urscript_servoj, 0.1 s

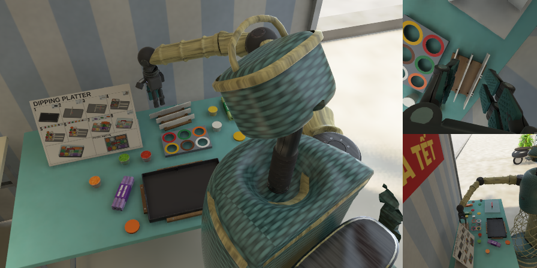R joints 94 28 67 70 101 73 -42, 919 -175 960, -1 -2 -100, 99 -14 -1, 48. Torso joints 766. Base. Camera -192 350 2039, 55 -38 -74, -60 -80 -3
servoj([1.6490, 0.4844, 1.1625, 1.2202, 1.7647, 1.2709, -0.7352])
rq_move(145)
set_torso([0.766])
set_base([0.000, 0.000, 0.0000])

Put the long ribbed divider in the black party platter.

servoj([1.5852, 0.4673, 1.1713, 1.0730, 1.7807, 1.2311, -0.7983])
set_base([0.000, 0.000, -0.0001])
